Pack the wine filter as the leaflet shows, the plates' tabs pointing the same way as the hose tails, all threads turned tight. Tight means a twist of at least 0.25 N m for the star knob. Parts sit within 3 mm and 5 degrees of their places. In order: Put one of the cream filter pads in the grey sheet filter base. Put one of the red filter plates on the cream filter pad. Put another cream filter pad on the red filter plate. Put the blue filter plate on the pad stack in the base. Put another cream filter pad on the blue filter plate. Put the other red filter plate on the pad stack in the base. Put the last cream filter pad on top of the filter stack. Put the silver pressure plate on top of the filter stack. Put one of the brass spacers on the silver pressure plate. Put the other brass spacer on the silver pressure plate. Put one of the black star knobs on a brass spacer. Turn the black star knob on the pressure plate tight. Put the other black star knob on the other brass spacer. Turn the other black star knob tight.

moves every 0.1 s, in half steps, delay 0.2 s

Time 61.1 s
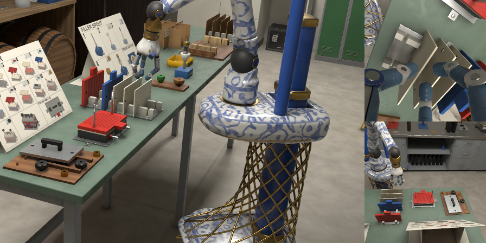C522 R472654736491600503406491533023t500480646i517510647m483510646e551558747

R494528513
R501518503501500498500
hold
hold
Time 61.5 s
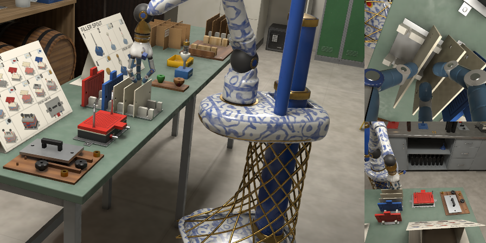C522 R471659740500600499406500533023t500480646i517510647m483510646e544561743

hold
R500508500
R500520500
R500528500
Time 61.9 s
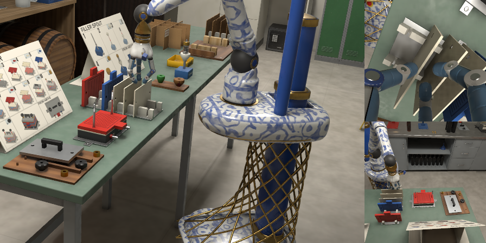C522 R471660741500600500406500533023t500480646i517510647m483510646e544561743

R500530500
R500528500
R502522501
R502510501
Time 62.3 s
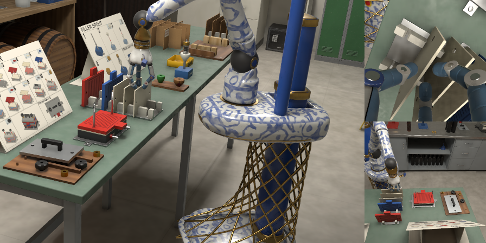C522 R471666740500600500406500533023t500480646i517510647m483510646e541563741

R500502500
hold
R500500500
Rt500502500i498498500m501499500
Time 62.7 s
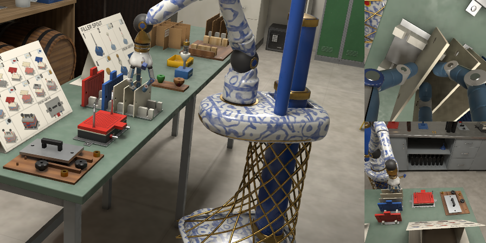C522 R471668741500600500406500533023t500480646i517510647m483510646e540563741

Rt500504500i496497500m503498500
Rt500504500i496497500
Rt500504500i495498500m503498500
Rt500504500i495498500m503498500
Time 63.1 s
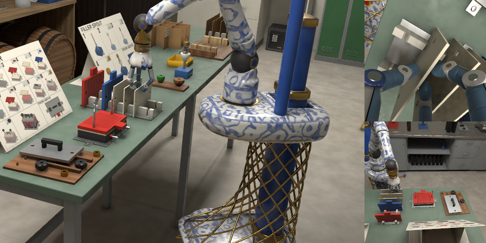C522 R471668741500600500406500533017t500484646i514508647m485509646e540563741

Rt500504501i495497500m503498501
Rt500504500i495497499m503498500
Rt500505500i495497500m504498500
Rt500500499i499499500m505497500
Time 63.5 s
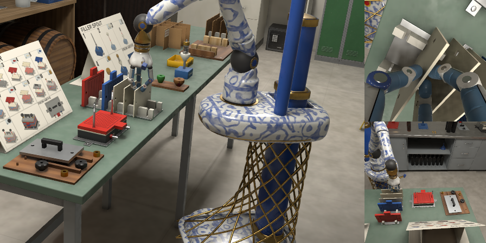C522 R471668741500600500406500533008t500488647i509506647m488507647e540563741

hold
Ri501499499m505497500
Ri498498499
Rt500507497i491494495m507495495
